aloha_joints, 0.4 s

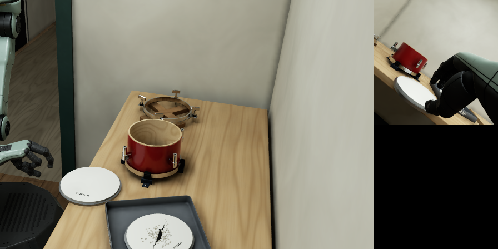R joints 93 27 86 85 -99 -67, 301 -513 883, 71 4 -70, 70 3 71, 40, tips 20 26 149, 31 86 150, 8 86 150, -14 49 80. Torso joints 489. Base. Camera 579 -1891 1848, 12 86 -49, 99 -9 9
[1.621, 0.469, 1.504, 1.487, -1.719, -1.176, 0.35, 0.020, 0.026, 0.149, 0.031, 0.086, 0.150, 0.008, 0.086, 0.150, -0.014, 0.049, 0.080, 0.489, 0.000, 0.000, 0.000]

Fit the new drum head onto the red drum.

[1.581, 0.414, 1.253, 1.647, -1.621, -1.470, 0.35, 0.020, 0.027, 0.148, 0.031, 0.086, 0.150, 0.008, 0.085, 0.150, -0.014, 0.049, 0.079, 0.489, 0.000, 0.000, 0.000]
